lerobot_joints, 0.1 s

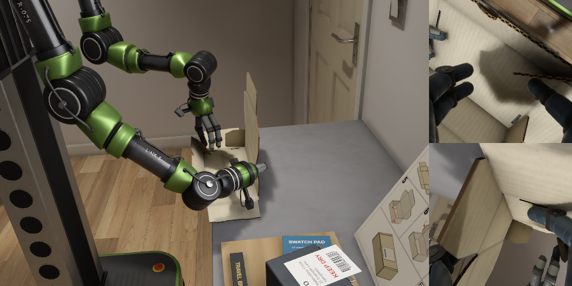R joints 12 5 48 -67 54 -81, 517 -103 818, 27 83 -48, -91 7 -40, 65, tips 0 -21 147, 12 37 146, -12 84 143. L joints -27 -2 90 -11 -104 -38, 407 42 844, 14 -32 -94, -43 83 -35, 60, tips 0 39 145, 12 -38 146, -12 -38 146. Torso joints 763. Base. Camera 454 -1041 1423, -3 88 -47, 100 -2 -9
{"right_j1.pos": 11.5, "right_j2.pos": 4.7, "right_j3.pos": 47.7, "right_j4.pos": -66.7, "right_j5.pos": 53.9, "right_j6.pos": -81.2, "right_grip.pos": 51, "right_thumb_x.pos": 0.0, "right_thumb_y.pos": -21.1, "right_thumb_z.pos": 147.1, "right_index_x.pos": 11.5, "right_index_y.pos": 37.4, "right_index_z.pos": 145.8, "right_middle_x.pos": -11.5, "right_middle_y.pos": 83.6, "right_middle_z.pos": 143.3, "left_j1.pos": -27.0, "left_j2.pos": -2.1, "left_j3.pos": 89.9, "left_j4.pos": -10.8, "left_j5.pos": -104.0, "left_j6.pos": -37.5, "left_grip.pos": 47, "left_thumb_x.pos": 0.0, "left_thumb_y.pos": 39.1, "left_thumb_z.pos": 145.1, "left_index_x.pos": 11.5, "left_index_y.pos": -37.7, "left_index_z.pos": 146.5, "left_middle_x.pos": -11.5, "left_middle_y.pos": -37.6, "left_middle_z.pos": 146.4, "t1.pos": 763.4, "forward.pos": 0.0, "left.pos": 0.0, "turn_left.pos": 0.0}

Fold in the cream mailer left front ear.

{"right_j1.pos": 11.3, "right_j2.pos": 5.0, "right_j3.pos": 46.2, "right_j4.pos": -64.8, "right_j5.pos": 54.7, "right_j6.pos": -84.5, "right_grip.pos": 52, "right_thumb_x.pos": 0.0, "right_thumb_y.pos": -19.7, "right_thumb_z.pos": 146.2, "right_index_x.pos": 11.5, "right_index_y.pos": 46.8, "right_index_z.pos": 146.7, "right_middle_x.pos": -11.5, "right_middle_y.pos": 77.6, "right_middle_z.pos": 146.0, "left_j1.pos": -28.5, "left_j2.pos": -1.0, "left_j3.pos": 87.9, "left_j4.pos": -9.0, "left_j5.pos": -106.1, "left_j6.pos": -33.9, "left_grip.pos": 46, "left_thumb_x.pos": 0.0, "left_thumb_y.pos": 37.3, "left_thumb_z.pos": 145.1, "left_index_x.pos": 11.5, "left_index_y.pos": -37.9, "left_index_z.pos": 146.3, "left_middle_x.pos": -11.5, "left_middle_y.pos": -37.9, "left_middle_z.pos": 146.4, "t1.pos": 762.9, "forward.pos": 0.0, "left.pos": -0.1, "turn_left.pos": 0.0}
